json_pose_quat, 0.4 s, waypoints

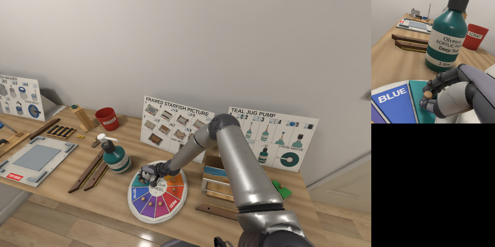R 432 102 43, -22 54 -81, 87 49 9, 8, tips 13 29 104, 20 49 106, 5 51 105, -8 31 49. Base. Camera 129 -25 696, 67 -21 -71, -30 -95 0
{"arm": {"position": [0.432, 0.102, 0.043], "rotation": [0.241, -0.466, -0.829, -0.193], "gripper": 0.008, "thumb": [0.013, 0.029, 0.104], "index": [0.020, 0.049, 0.106], "middle": [0.005, 0.051, 0.105], "ring": [-0.008, 0.031, 0.049]}, "base": [0.000, 0.000, 0.000]}

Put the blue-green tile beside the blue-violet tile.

{"arm": {"position": [0.434, 0.105, 0.038], "rotation": [0.240, -0.479, -0.831, -0.148], "gripper": 0.000, "thumb": [0.014, 0.035, 0.102], "index": [0.019, 0.045, 0.105], "middle": [0.005, 0.047, 0.104], "ring": [-0.008, 0.032, 0.049]}}
